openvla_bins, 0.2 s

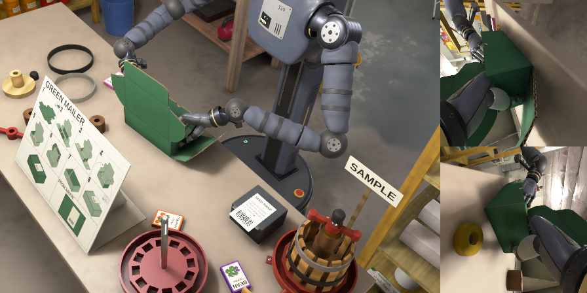R -291 -125 1601, -26 96 3, 84 25 -48, 8, tips 11 39 121, 20 62 124, 4 62 125, -12 62 121, -27 65 109. L -132 -10 1526, -60 80 2, 71 54 -46, 0, tips 14 -43 123, 17 -55 126, 4 -53 125, -12 -51 122, -27 -53 108. Base. Camera 1140, 10 -68 -73

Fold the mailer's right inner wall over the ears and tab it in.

132 129 127 140 132 140 1 124 113 134 128 136 131 128 132 130 128 132 129 128 130 129 128 128 128 128 128 128 0 128 128 128 128 128 128 128 128 128 128 128 128 128 128 128 128 128 128
